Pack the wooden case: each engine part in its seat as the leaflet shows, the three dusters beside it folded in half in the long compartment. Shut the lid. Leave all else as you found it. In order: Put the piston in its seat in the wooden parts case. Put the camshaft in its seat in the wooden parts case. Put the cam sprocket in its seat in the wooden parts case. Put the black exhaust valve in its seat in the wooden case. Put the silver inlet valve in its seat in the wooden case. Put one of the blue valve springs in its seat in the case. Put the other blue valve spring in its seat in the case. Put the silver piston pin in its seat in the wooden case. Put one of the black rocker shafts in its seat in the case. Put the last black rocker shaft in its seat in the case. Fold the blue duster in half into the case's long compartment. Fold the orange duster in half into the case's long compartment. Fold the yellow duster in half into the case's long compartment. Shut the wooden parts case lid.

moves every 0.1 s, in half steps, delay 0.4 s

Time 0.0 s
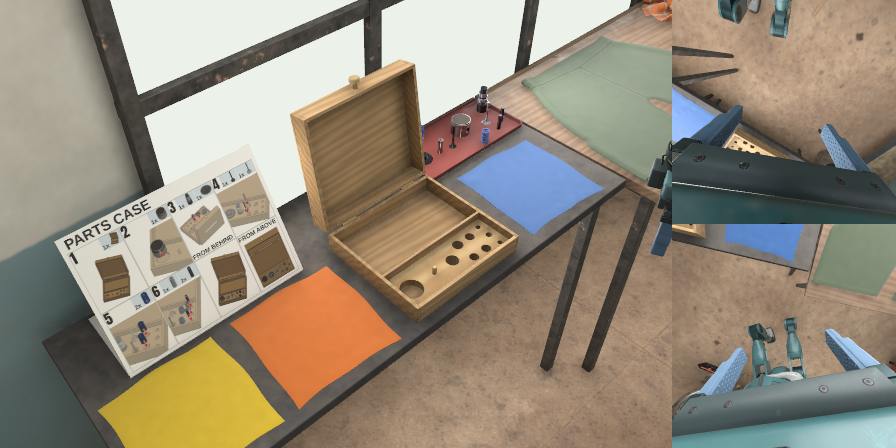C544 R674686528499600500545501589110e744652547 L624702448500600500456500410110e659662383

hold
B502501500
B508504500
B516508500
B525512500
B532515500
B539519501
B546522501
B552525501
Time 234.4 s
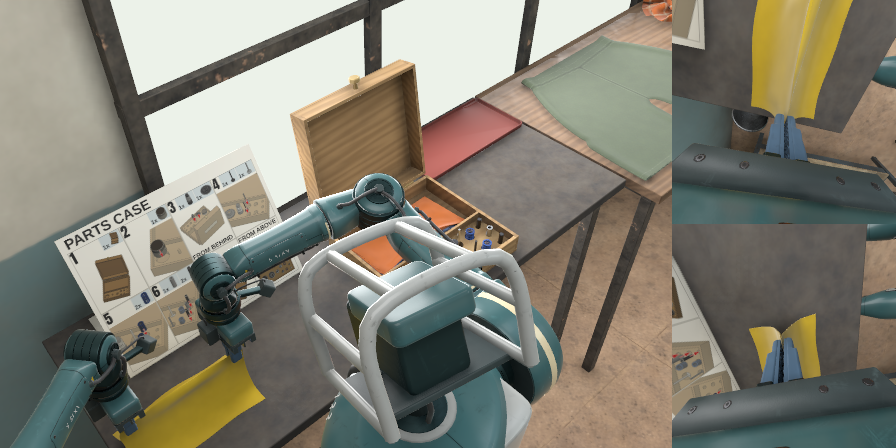C544 R442756433500600500565500424003e510695464 L401757397500600500565500424003e395695322

R515458518 L513458514
R521468525 L520466523
R528482533 L528478531
R535490538 L533488539
R538494544 L538494544
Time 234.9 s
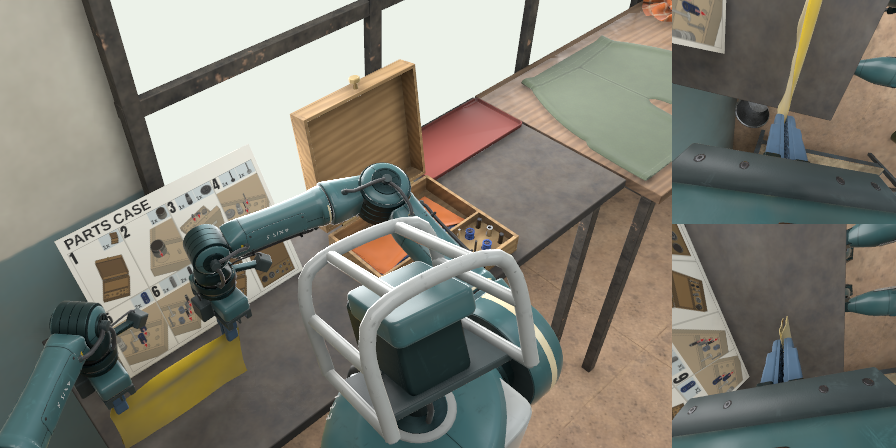C544 R443741434500600500565500424003e512689462 L401741398500600500565500424003e397689323

R541496547 L541496545e511478549
R541496547 L539498546
R541496547 L539498546
R541496545e548498520 L541498545
R541498545e548498518 L541498545
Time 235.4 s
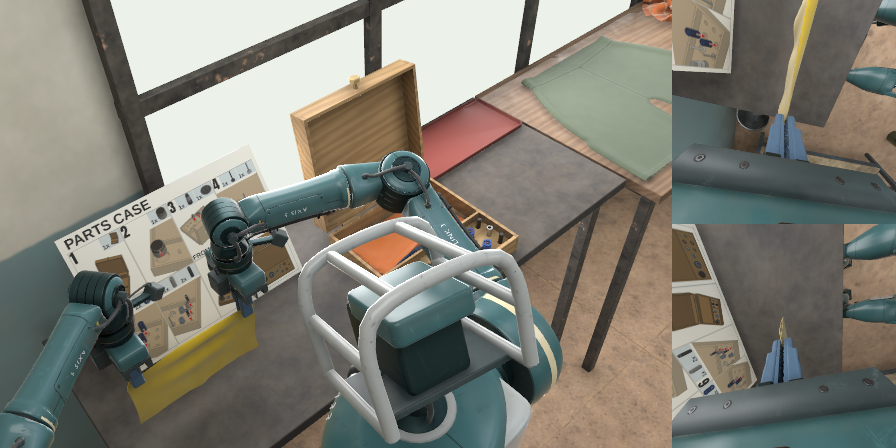C544 R451735442500600500565500424003e520687468 L409735406501600500565500424003e399685332

R541496547500502498500 L541498545
R541498547 L541498547
R541498545 L541498547
R541496545 L541496545500502500500
R541496545 L541496545
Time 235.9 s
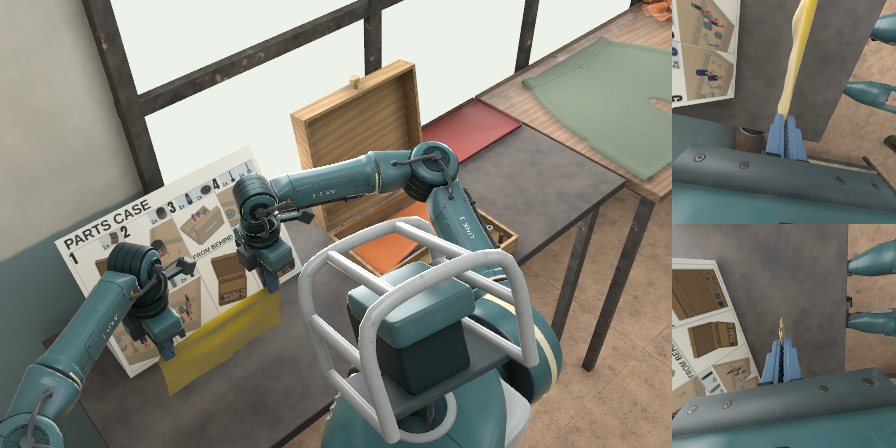C544 R461735454500600500565500424003e533687473 L419735418500600500565500424003e402680346

R541496545 L541498545e529490550
R541496547 L541498547
R541496547 L539496548
R541496545 L541498545
R541498545 L541498545
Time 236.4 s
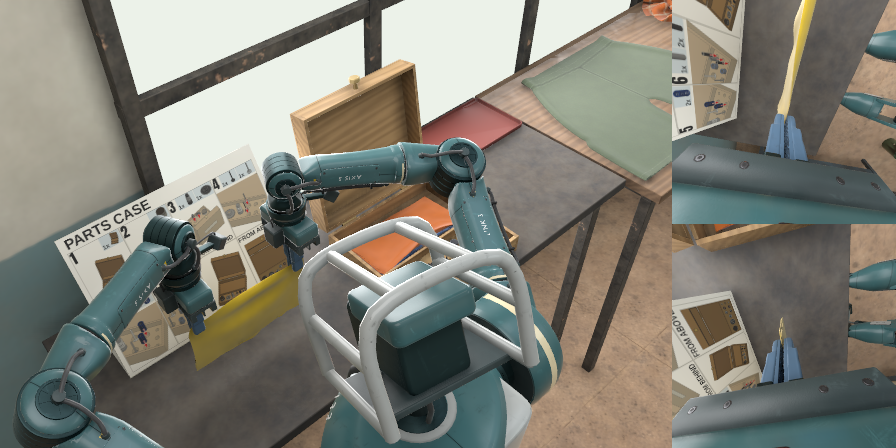C544 R472734466501600500564499423003e545689477 L430734431501600500564499423003e408679359

R541496545 L541496545
R539496546e538502499 L541496545
R538496544500502500500 L538498544
R536498540 L536498540
R528498533 L528498533
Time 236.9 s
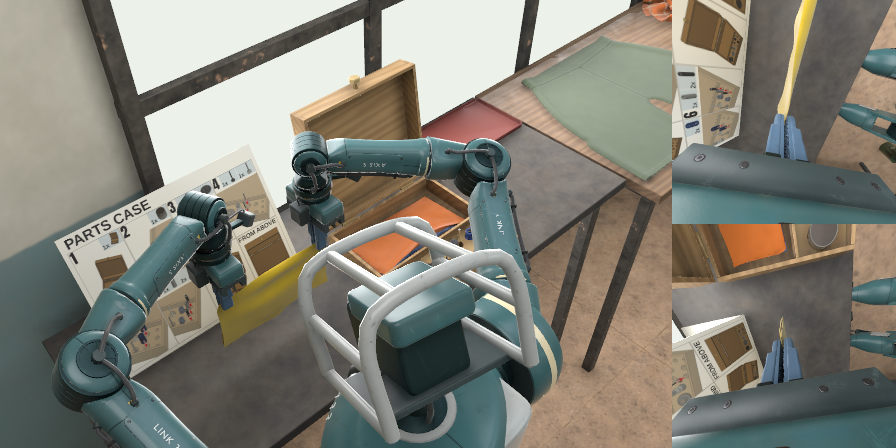C544 R483733479501600500564499423003e556692479 L441733443501600500564499423003e416678373

R520498523 L521498525
R512498512 L513500514
R505498507
L500500502
hold
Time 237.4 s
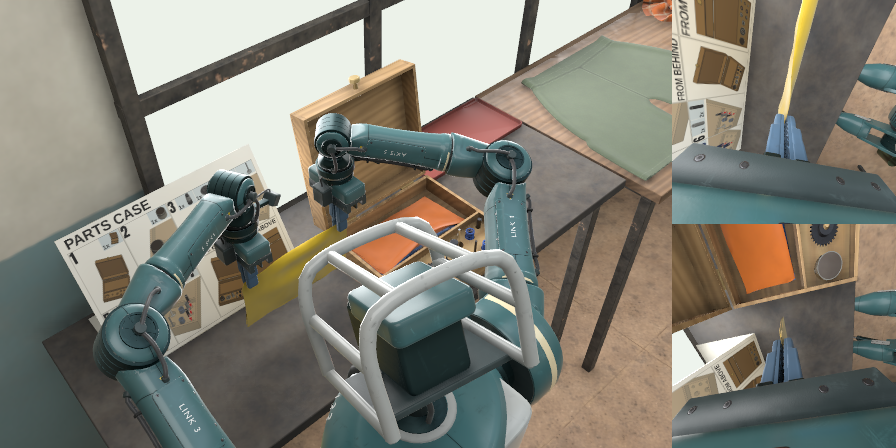C544 R493732489500600500564499423003e565693479 L451732454501600500564499423003e426679383

hold
hold
hold
hold
hold
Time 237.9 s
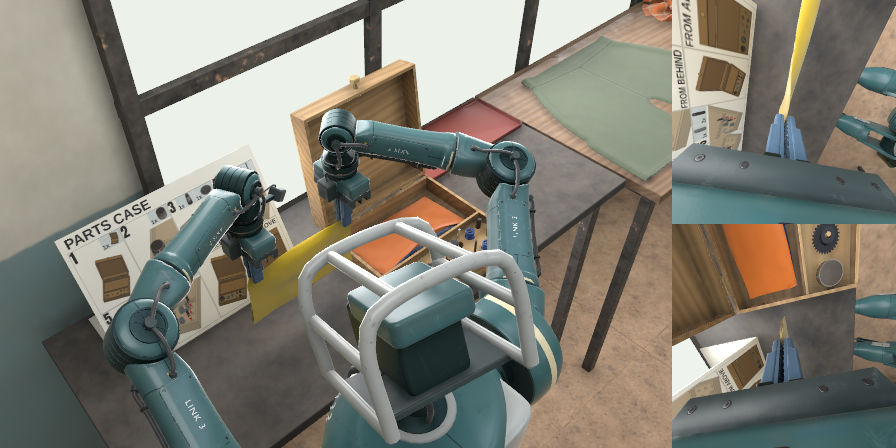C544 R495732491501600500563499423003e566694479 L452732456501600500564500423003e428680385

hold
B500497500
B500493500
B500489500
B500485500
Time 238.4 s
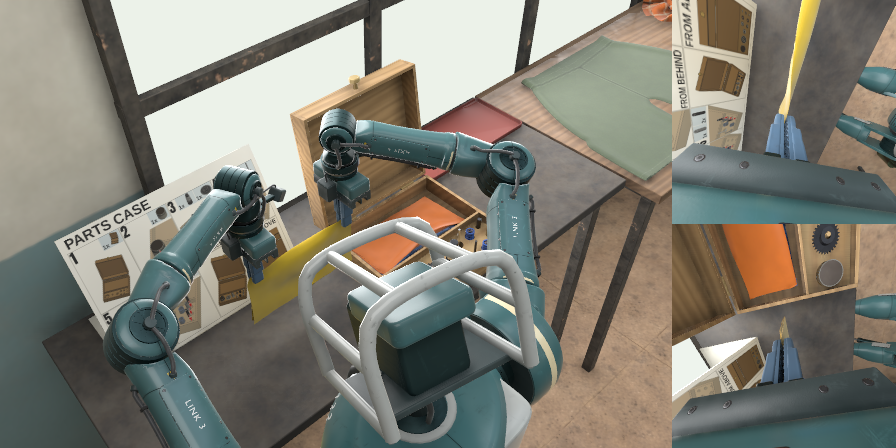C544 R495732491501600500563499423003e566694479 L452732456501600500564500423003e428680385

B500481500
B500477500
B500473500
B500470500
B500468500
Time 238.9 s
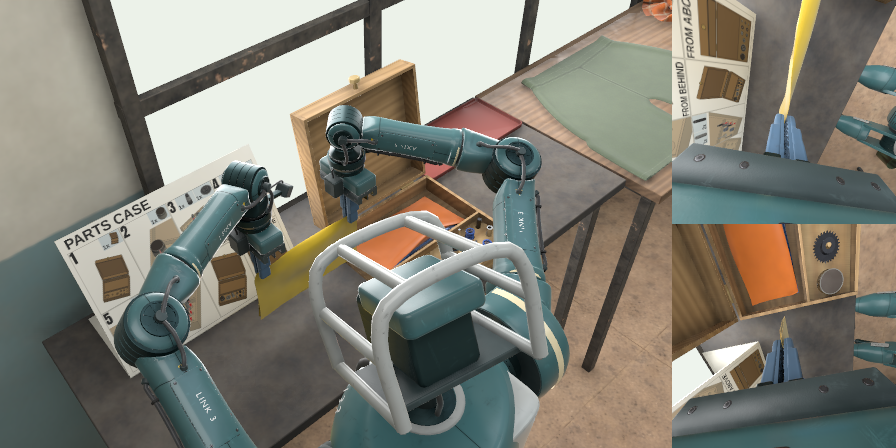C544 R498732494501600500563499423003e569694482 L456732459501600500564500423003e431680388

B500466500
B500464500
B500462500
B500461500
B500461501
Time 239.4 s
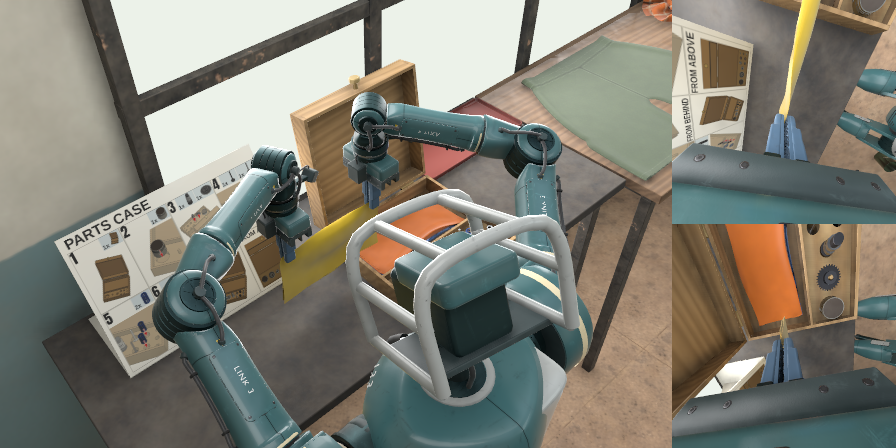C544 R510732504501600500563499423003e580694491 L468732469501600500564500423003e442680397

B500461501
B501461500
B501462500
B500464500
B500466500
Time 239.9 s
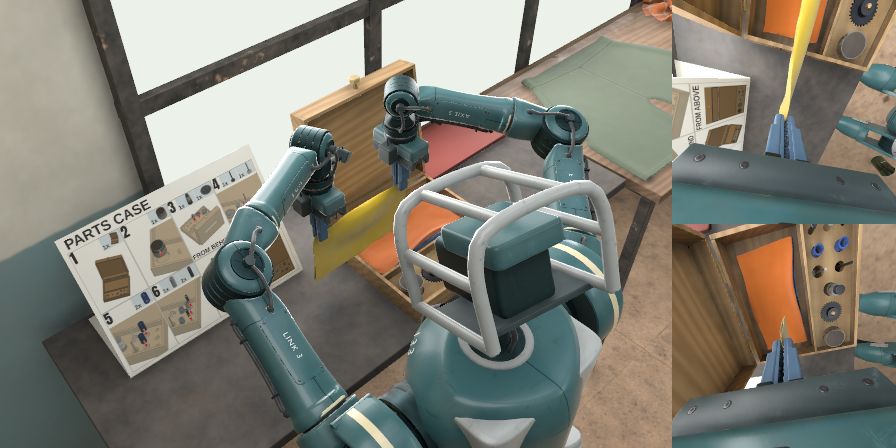C544 R524732516501600500564499423003e595694504 L482732481500600500564500423003e457680410

B500468500
B500470500
B500473500
B500477500
B500481500
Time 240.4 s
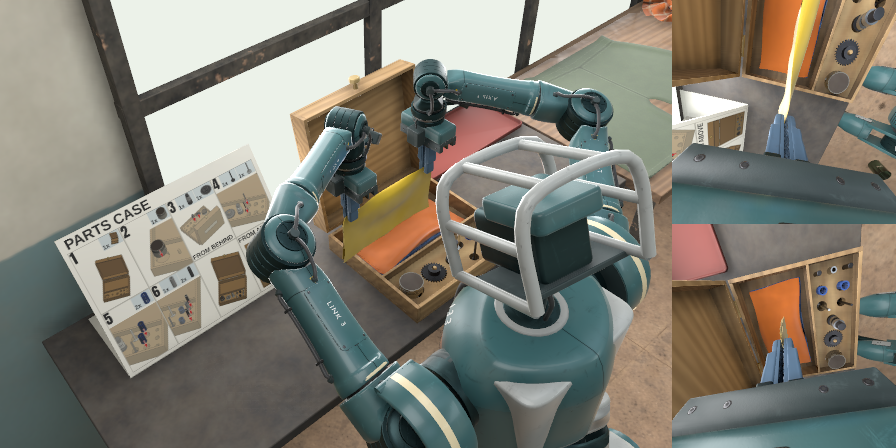C544 R540732530501600500564500423003e610694517 L498732495500600500564500423003e472680423

B500485500
B500488500
B500493500
hold
hold
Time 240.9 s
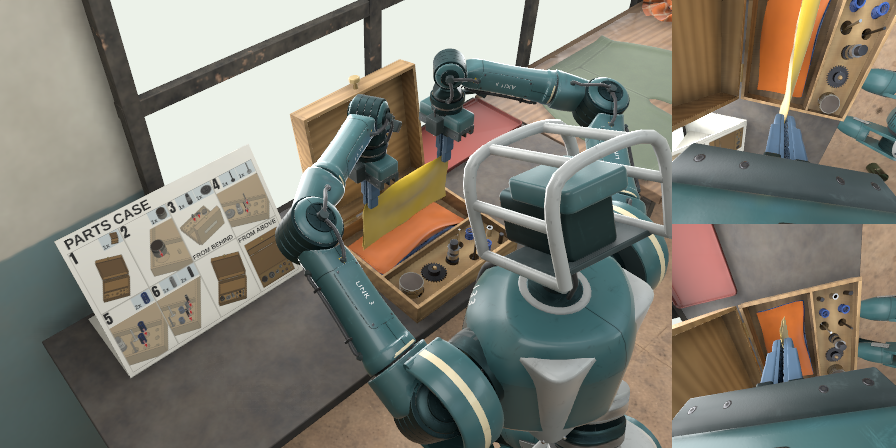C544 R549732539501600500564499423003e620694526 L507732503500600500564500423003e482680432

hold
hold
hold
hold
hold
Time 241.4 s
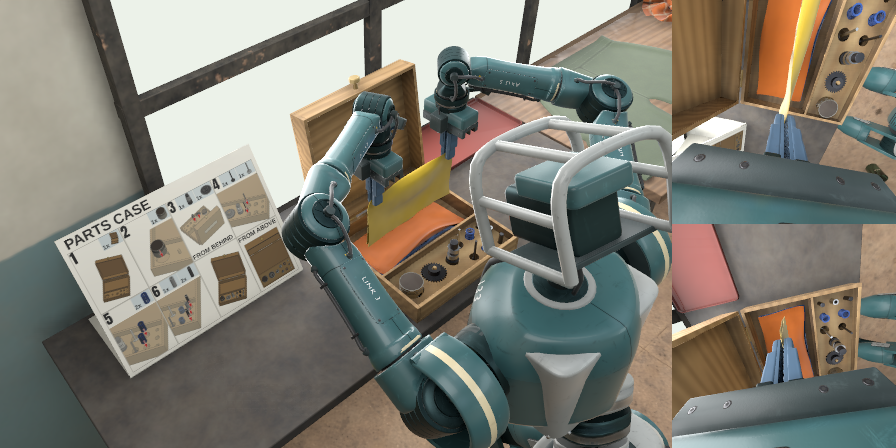C544 R551732540501600500564499423003e623694528 L509732505501600500564500423003e485680434

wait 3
R498500502 L498500502
R497500505502500502500 L497500505502500502500
R493502507505500505500 L491502508505500505500
R490502510508500509500 L488500512508500509500
R486502515510500508500 L487500517510500508500
R485500517512500508500 L485502519512502510500
R483502517512500510500 L483502517512502510500
R483504517512500512500 L483502519512500510500
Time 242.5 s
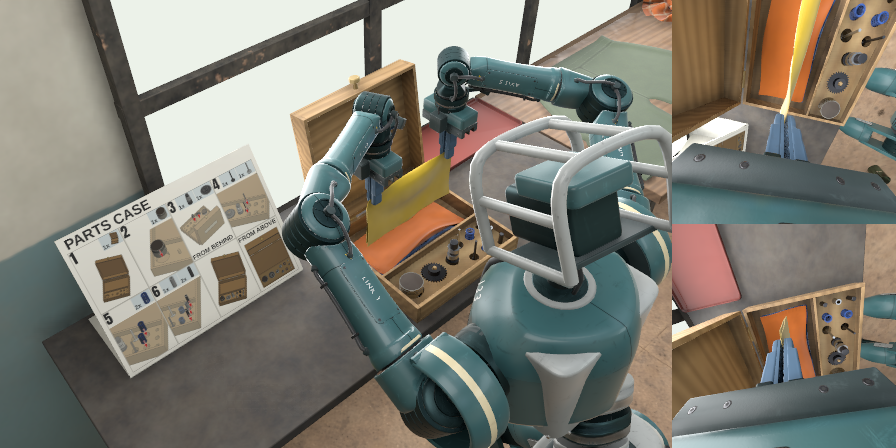C544 R551732541499600502564502423003e623694528 L508732506499600502564502423003e485679434

R483508519512500510500 L483506519512500510500
R483512517512500510500 L483514519512502510500
R483520517510500510500 L481520520512500508500
R483526519510500508500 L483526519510500508500
R483530519509500506500 L485528519510500508500
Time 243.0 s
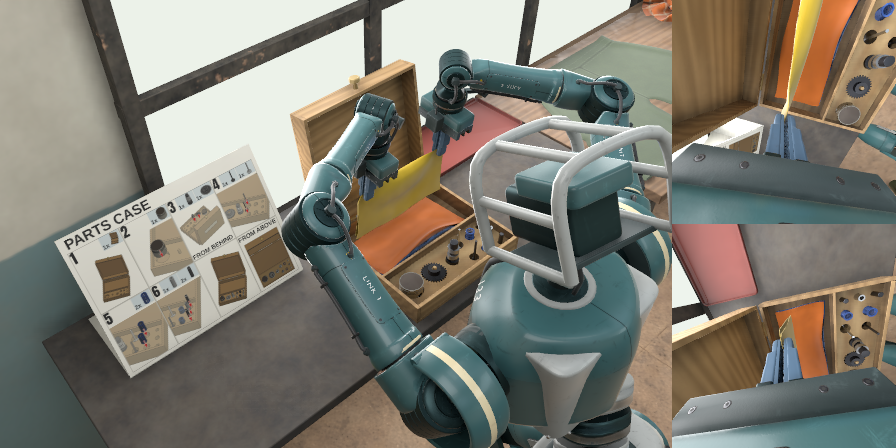C544 R546732545490599512563515424003e624695528 L504732510490599512563515424003e485678433

R485530517509500506500 L485530517509500506500
R488524512507500507500 L486524515507500505500
R492518510505500505500 L492518510505500503500
R495510507503500504500 L497510507505500503500
R498506502 L496506503
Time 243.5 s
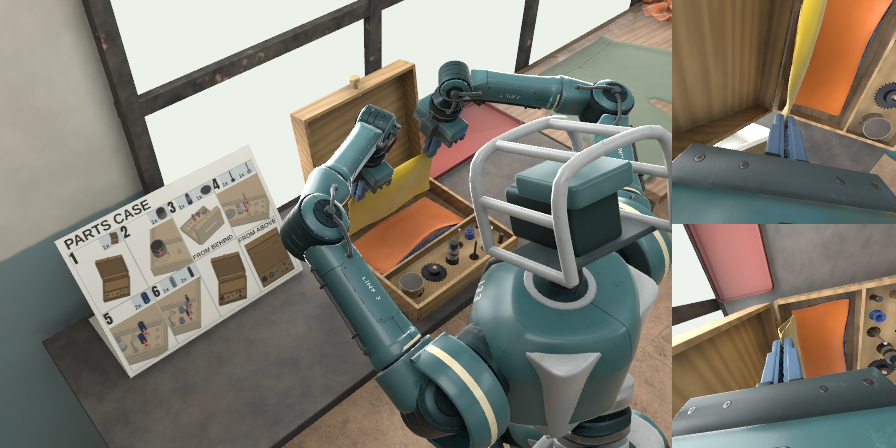C544 R542738550483596521561527426003e624698529 L500738516482596521561528425003e484680434

hold
R500500500
hold
hold
hold
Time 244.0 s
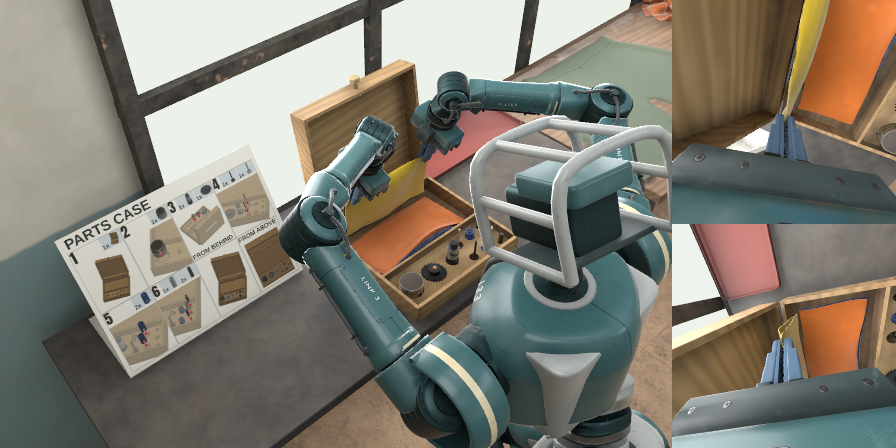C544 R540742553479595525560532427003e625700529 L498742518479594526560533427003e483681434

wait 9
R500502500 L500502500
R500506500 L500506500
R500512502502500502500 L500512502
R500516502 L500516502500500502500
R502518498502500502500 L504518497
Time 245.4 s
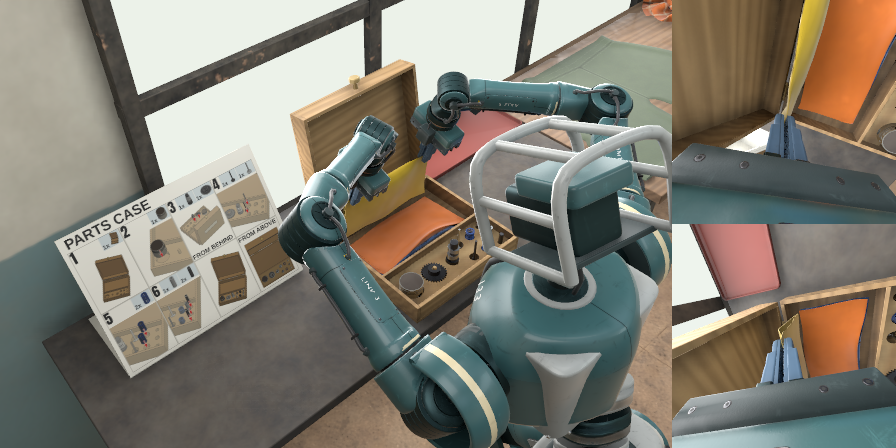C544 R540742553479595525560532427003e625700529 L497742518479594526560533427003e483681434

R505520493 L505518493
R508518490 L506518489
R510518488 L510518488
R512516488498500498500 L512516486500500498500
R514516485 L512516486498500498500
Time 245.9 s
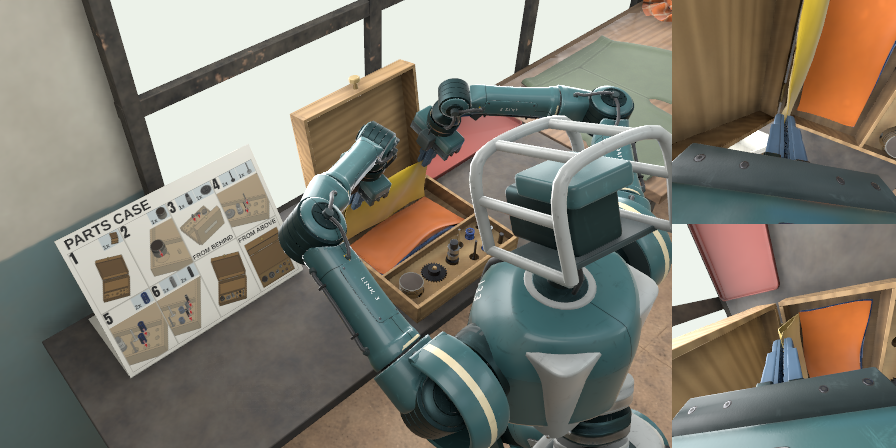C544 R540746552478594526560534427003e626701529 L498746518478594526559534427003e483682435

R514516485498500498500 L512516486498500498500
R514516485498500498500 L514516485498500498500
R512516486497500496500e508500499 L512514486497500496500
R512516486497500496500e508500499 L512516486
R512516486e510502498 L514516485498500498500
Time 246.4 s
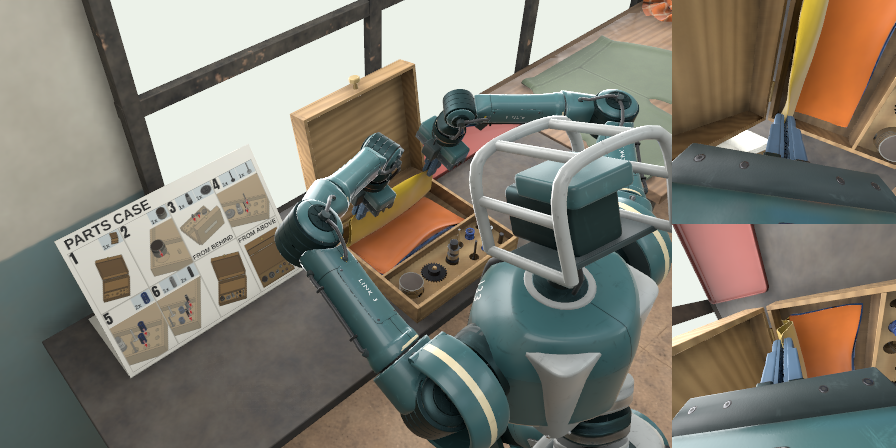C544 R543750549479594526560533427003e629703529 L501750514479595525560533427003e482683434

R514516485498500498500e510504498 L513516483496500499500
R514516485498500498500 L514516485
R514516485495500497500 L512516486497500496500
R514518485 L512516486497500496500
R512518486497500496500 L512516486495500497500e502498500
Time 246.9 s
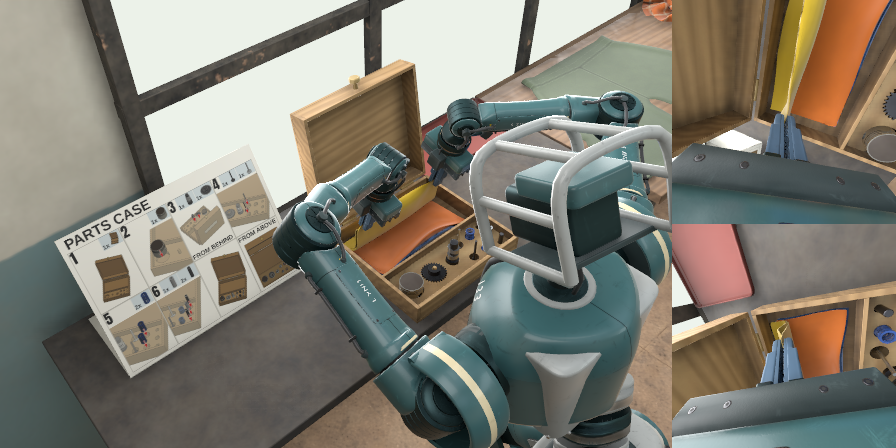C544 R546755545481595524560530426003e631704529 L504755510481595523560530426003e481683433

R512516486497500496500 L514518485
R512516488495500497500 L512518486495500497500
R512518488495500497500 L512518486
R512520488495500497500 L512518486495500497500
R512518486495500497500 L512518488495500497500
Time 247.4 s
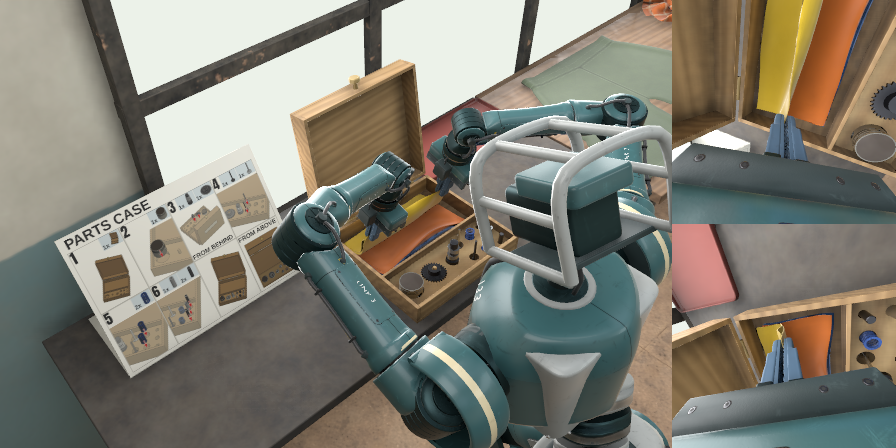C544 R550759541483596521561527426003e633705528 L507759507483597520561526425003e481684433

R512518486495500497500 L512518488495500495500
R512518486495500497500 L512518486
R512518488495500497500 L512518486495500497500
R512518488495502497500 L510518486495500497500
R512518488495500497500 L510518488495500497500
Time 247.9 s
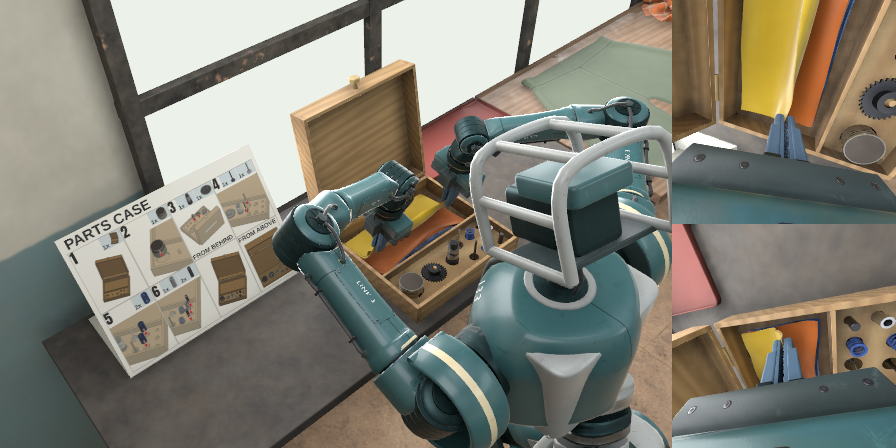C544 R553764538486598517562522425003e635707528 L511764503486598516562521424003e481685434

R510518488497500496500 L510518488495500497500
R510518488497500496500 L510518488495500497500
R508514490497500496500 L506514491497500496500
R505510495497500496500 L505510493498500498500
R504506497498500498500 L504506497
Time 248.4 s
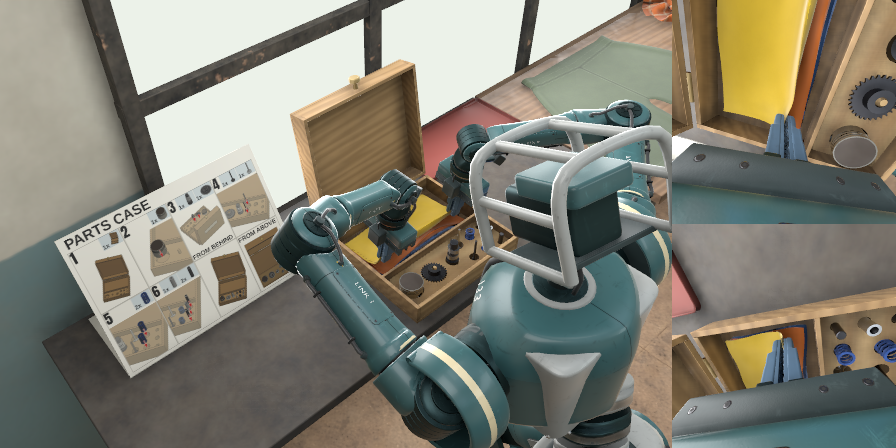C544 R556769534489598513562517424003e636709528 L513769499489599513562517424003e480688435

hold
hold
hold
hold
R500500500
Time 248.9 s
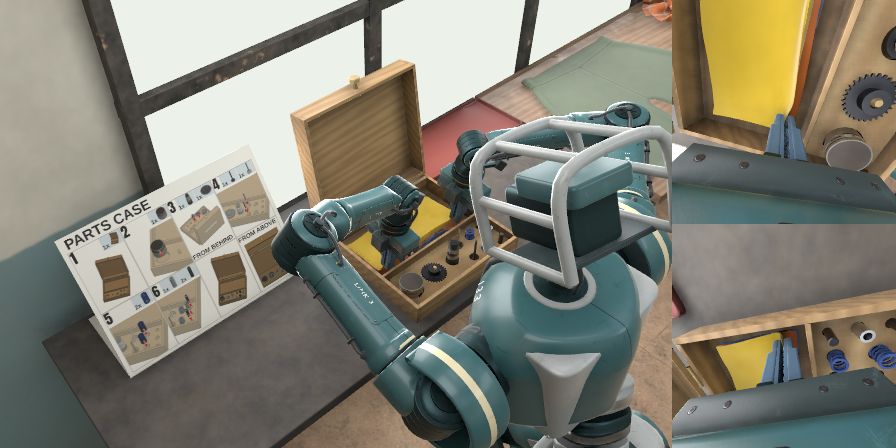C544 R557772533491599511563514423003e636710528 L515772498491599510562514423003e480689435

hold
hold
hold
R500500500500500500514 L500500500500500498514
hold
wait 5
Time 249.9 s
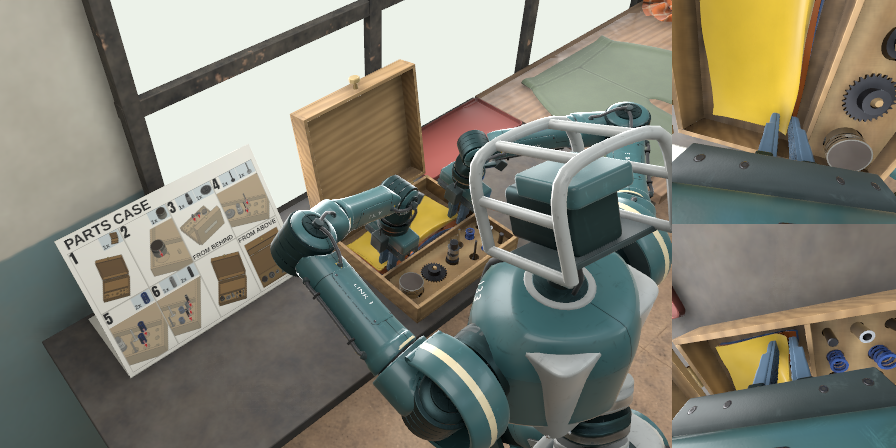C544 R557772533491599511563514423017e637710528 L515771498492599510563513423017e479690435

hold
R500496500 L500496500
R500488500500500498500 L500488500
R500478500498500498500 L500478500498500500500
R498468498498500498500 L500468498498500498500
R500460500497500496500e494476499 L500460500498500498500
R500452500495500497500e496478499 L498454500498498498500
R500450500495500495500e492480499 L500452500495500497500
R500452500493500495500 L500452500493500495500
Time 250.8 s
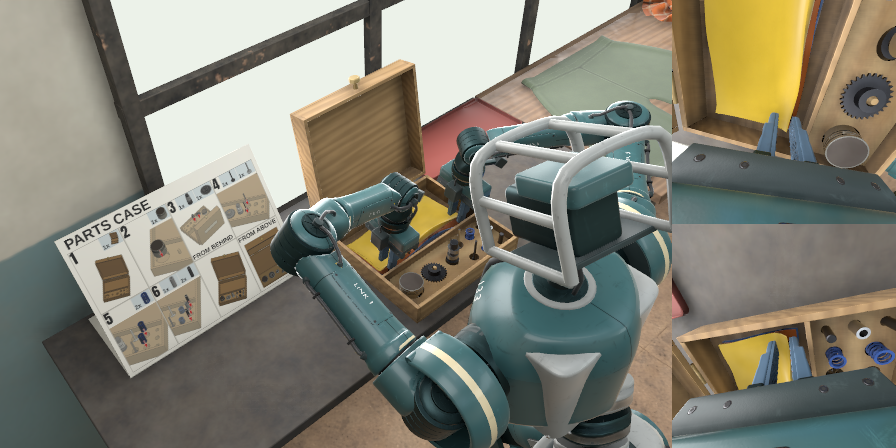C544 R557769533492599510563513423017e636709528 L515769498492599510563513423017e479689435

R498452500493500495500 L500450500493500495500
R500452500493500495500 L500452500493500495500
R500454500495500493500 L500454500493500495500
R500458500495500495500 L500458500495500495500
R498466500495500497500 L500466500495500497500
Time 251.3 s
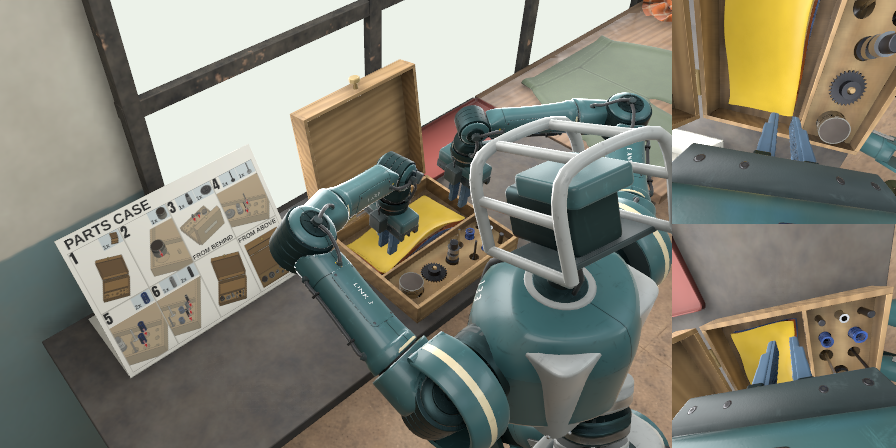C544 R557757532495600506563508423017e635704528 L515757498494600506563508423017e479685433

R500474500495500497500 L500476500497500496500
R500486502 L502486500498500498500
R500494500 L500494500
hold
hold
